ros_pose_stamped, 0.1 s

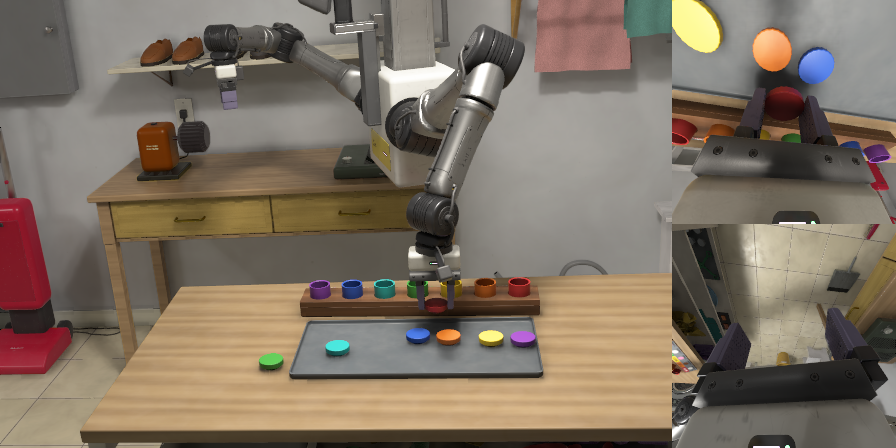R 453 -251 330, 0 0 -100, 0 -100 0, 94. L 144 665 74, 1 1 -100, 96 -29 0, 43. Base. Camera 546 2113 763, -14 -93 -33, -98 18 -8
right_pose: {position: {x: 0.4528, y: -0.2509, z: 0.3304}, orientation: {x: -1.000, y: 0.000, z: 0.000, w: 0.000}}
right_gripper: {position: 0.0940}
left_pose: {position: {x: 0.1440, y: 0.6651, z: 0.0739}, orientation: {x: -0.802, y: -0.597, z: -0.004, w: 0.000}}
left_gripper: {position: 0.0434}
base: {forward: 0.0000, left: 0.0000, turn_left: 0.000}

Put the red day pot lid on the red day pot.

right_pose: {position: {x: 0.4529, y: -0.2509, z: 0.3304}, orientation: {x: -1.000, y: 0.000, z: 0.000, w: 0.000}}
left_pose: {position: {x: 0.0921, y: 0.6495, z: 0.0834}, orientation: {x: -0.802, y: -0.597, z: -0.002, w: 0.001}}
left_gripper: {position: 0.0380}
base: {forward: 0.0002, left: 0.0000, turn_left: 0.000}
